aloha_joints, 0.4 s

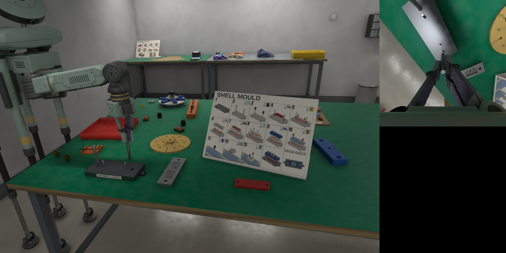R joints 61 102 -87 64 -81 98 -146, 784 -300 166, 0 0 -100, 50 87 0, 9. Torso joints 607. Base. Camera 1240 -1074 552, -24 89 -38, 97 24 -5
[1.069, 1.784, -1.510, 1.125, -1.406, 1.712, -2.549, 0.08, 0.607, 0.000, 0.000, 0.000]

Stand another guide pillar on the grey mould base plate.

[1.076, 1.760, -1.524, 1.157, -1.419, 1.685, -2.521, 0.00, 0.607, 0.000, 0.000, 0.000]
